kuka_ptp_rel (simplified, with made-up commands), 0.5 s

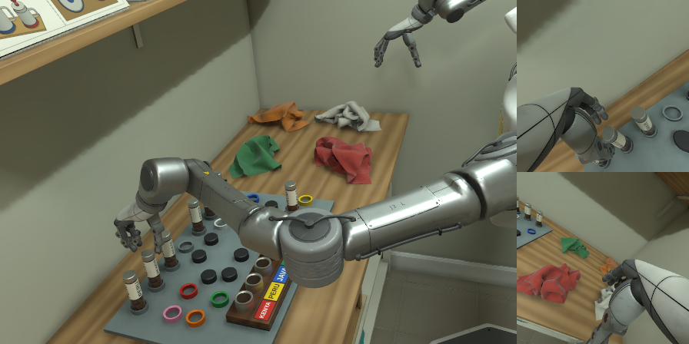R joints 22 138 -15 137 103 -37 48, 471 -399 1102, 0 0 -100, 100 0 0, 104, tips 9 -10 133, 25 112 135, 7 113 135, -11 113 131. L joints 63 64 -52 75 64 -64 34, 800 474 938, 0 -1 -100, -99 -14 1, 44, tips 14 -20 134, 26 -80 135, 7 -81 135, -11 -43 71. Torso joints 621. Base. Camera 64 1085 1602, 48 -73 -49, -86 -49 -12

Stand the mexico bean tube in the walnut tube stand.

R: PTP_REL {A1 -0.05, A2 -0.01, A3 0.05, A4 -0.01, A5 -0.03, A6 -0.01, A7 0.03}
L: PTP_REL {A1 0.03, A2 -0.13, A3 0.06, A4 -0.47, A5 0.08, A6 0.10, A7 -0.38}
